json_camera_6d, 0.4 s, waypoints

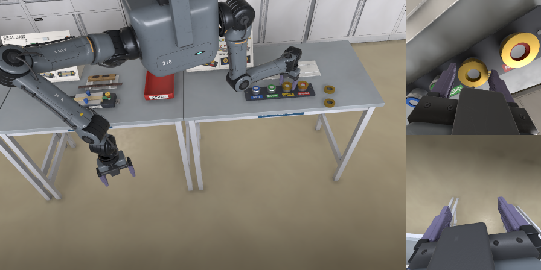R -318 161 1202, 7 64 77, -93 32 -19, 94. L 476 -283 1772, 6 64 77, 77 46 -44, 67. Base. Camera 1265, -6 -64 -77
{"right": {"position": [-0.318, 0.161, 1.202], "rotation": [0.369, 0.701, -0.610, -0.927, 0.324, -0.189], "gripper": 0.094}, "left": {"position": [0.476, -0.283, 1.772], "rotation": [0.635, -0.620, 0.461, 0.770, 0.461, -0.441], "gripper": 0.067}, "base": [0.000, 0.000, 0.000]}

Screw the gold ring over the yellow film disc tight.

{"right": {"position": [-0.319, 0.162, 1.201], "rotation": [0.369, 0.701, -0.610, -0.927, 0.323, -0.189], "gripper": 0.094}, "left": {"position": [0.476, -0.283, 1.771], "rotation": [-0.141, -0.756, 0.639, 0.988, -0.150, 0.041], "gripper": 0.067}, "base": [0.000, 0.000, 0.000]}
